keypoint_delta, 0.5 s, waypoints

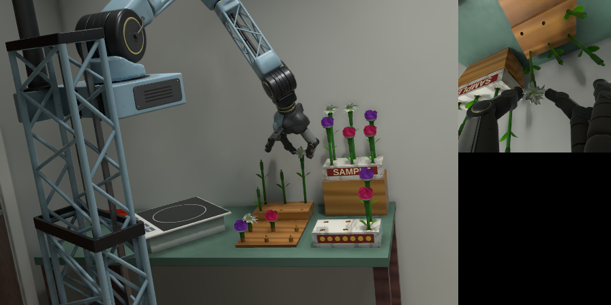R 181 440 1911, 20 88 43, -74 -16 65, 41, tips 0 -33 176, 30 114 166, 0 30 178, -30 114 166. Camera 666, -3 21 98, 99 13 0

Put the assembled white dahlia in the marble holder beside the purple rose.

R493485516493500499515509480t500506499i500488507m500492498r500491505
